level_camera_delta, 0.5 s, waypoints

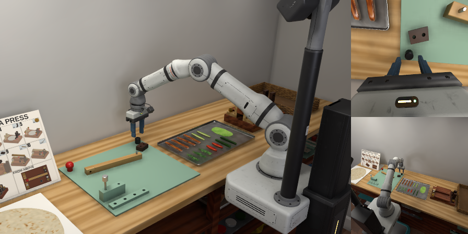R -151 826 1704, 0 100 -1, -59 0 -81, 46. Base. Camera 890, 2 40 92, 100 -4 0

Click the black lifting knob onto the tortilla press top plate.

R500536502500499500500 B500500500
